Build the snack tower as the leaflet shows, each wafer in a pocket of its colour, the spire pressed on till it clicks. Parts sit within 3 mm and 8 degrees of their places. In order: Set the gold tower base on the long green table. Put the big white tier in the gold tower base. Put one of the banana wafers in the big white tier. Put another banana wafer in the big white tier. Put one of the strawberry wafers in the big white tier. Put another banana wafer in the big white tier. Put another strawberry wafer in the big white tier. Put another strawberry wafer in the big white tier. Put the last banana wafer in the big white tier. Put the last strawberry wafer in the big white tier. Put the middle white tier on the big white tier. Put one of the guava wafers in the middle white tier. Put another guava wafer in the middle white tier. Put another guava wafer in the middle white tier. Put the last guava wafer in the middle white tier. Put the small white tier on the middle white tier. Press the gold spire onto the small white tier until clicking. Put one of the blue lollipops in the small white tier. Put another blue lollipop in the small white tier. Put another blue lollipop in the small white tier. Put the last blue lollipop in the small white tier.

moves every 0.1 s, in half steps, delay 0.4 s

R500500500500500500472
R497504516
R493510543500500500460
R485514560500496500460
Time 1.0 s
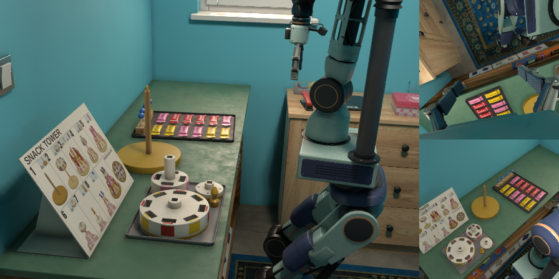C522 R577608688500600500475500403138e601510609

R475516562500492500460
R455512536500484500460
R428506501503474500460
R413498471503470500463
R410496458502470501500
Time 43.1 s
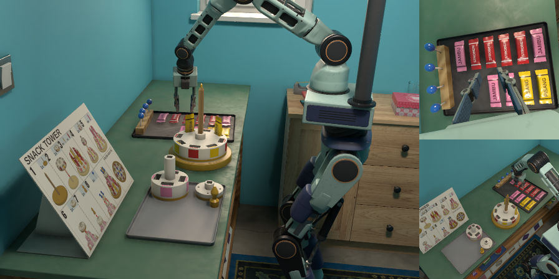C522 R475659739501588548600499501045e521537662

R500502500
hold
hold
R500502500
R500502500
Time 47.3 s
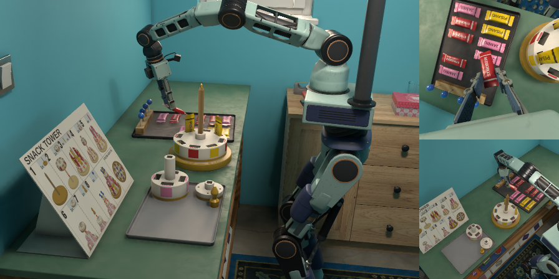C522 R458643707521597508532501405035e517546663

R511474414511574534500e574442390
R518474414515574533500e580464372
R527478416519572528500e582492360
R533482421522572523500
R540486422525570520500
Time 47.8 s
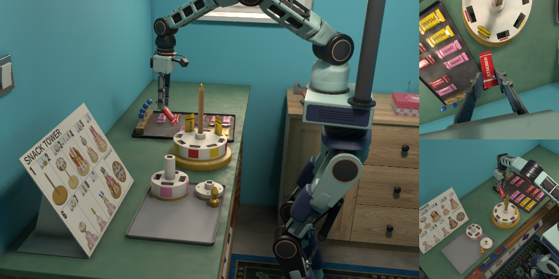C522 R457635682489599505461500408035e533525641

R544486423527566517500
R556488422531568512500
R564492418534570509500e564632395
R572502417536572503500e541636427
R577516421534570499500e510624459
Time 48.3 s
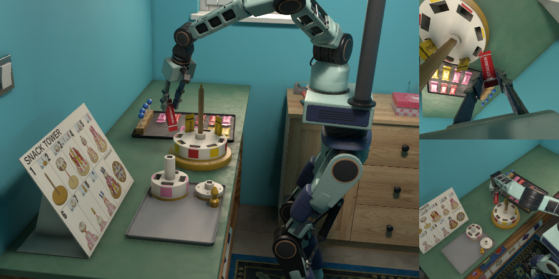C522 R466629660479591537412499452035e556534602

R561534444529558495500
R537546470519540495500
R516534493509522495500
hold
R502502501
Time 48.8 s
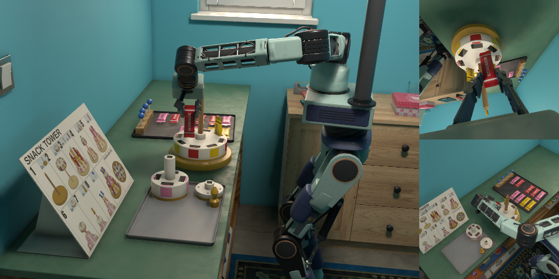C522 R484631639508574567401499513035e565566585

hold
hold
R497504500
R493508499503502500500
R496514499
R498520499
